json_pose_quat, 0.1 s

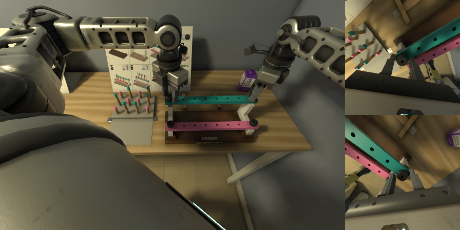R 563 16 158, 0 0 -100, 100 4 0, 38. L 371 259 157, 1 0 -100, -12 -99 0, 38. Base. Head 37 53. Camera 99 45 495, 49 37 -79, 60 -80 0
{"right": {"position": [0.563, 0.016, 0.158], "rotation": [0.002, 0.692, 0.722, 0.001], "gripper": 0.038}, "left": {"position": [0.371, 0.259, 0.157], "rotation": [0.000, -0.998, 0.062, -0.004], "gripper": 0.038}, "base": [0.000, 0.000, 0.000], "head": [0.645, 0.918]}

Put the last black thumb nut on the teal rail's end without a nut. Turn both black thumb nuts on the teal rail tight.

{"right": {"position": [0.563, 0.016, 0.157], "rotation": [0.002, 0.501, 0.866, 0.001]}, "left": {"position": [0.371, 0.259, 0.156], "rotation": [-0.001, -0.984, -0.177, -0.001]}}
